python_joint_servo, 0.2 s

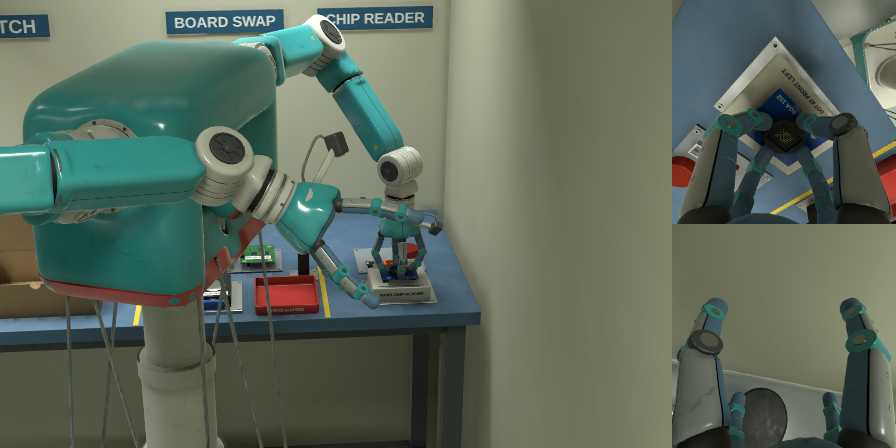R joints -49 108 58 138 -123 39 -6, 425 -331 475, 84 22 -50, 6 -94 -33, 126, tips 0 -73 123, 72 0 123, 0 72 123, -72 0 123. L joints 9 90 -57 105 -106 43 -44, 246 535 55, 1 -1 -100, 38 -93 2, 36, tips 0 25 123, 24 0 122, 0 -24 122, -25 0 122. Torso joints 587. Base. Camera 704 -1465 993, -26 89 -38, 96 28 -1
right.servo_j([-0.856, 1.883, 1.010, 2.415, -2.141, 0.682, -0.100])
right.gripper.move(0.126)
right.move_thumb(0.000, -0.073, 0.123)
right.move_index(0.072, 0.000, 0.123)
right.move_middle(0.000, 0.072, 0.123)
right.move_ring(-0.072, 0.000, 0.123)
left.servo_j([0.151, 1.564, -0.989, 1.828, -1.842, 0.749, -0.765])
left.gripper.move(0.036)
left.move_thumb(0.000, 0.025, 0.123)
left.move_index(0.024, 0.000, 0.122)
left.move_middle(0.000, -0.024, 0.122)
left.move_ring(-0.025, 0.000, 0.122)
torso.move(0.587)
base.move(0.000, 0.000, 0.000)

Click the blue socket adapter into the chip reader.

right.servo_j([-0.856, 1.885, 1.010, 2.415, -2.142, 0.682, -0.098])
left.servo_j([0.150, 1.565, -0.989, 1.829, -1.841, 0.747, -0.765])
left.gripper.move(0.021)
left.move_thumb(0.000, 0.020, 0.121)
left.move_index(0.016, 0.000, 0.121)
left.move_middle(0.000, -0.017, 0.121)
left.move_ring(-0.017, 0.000, 0.121)
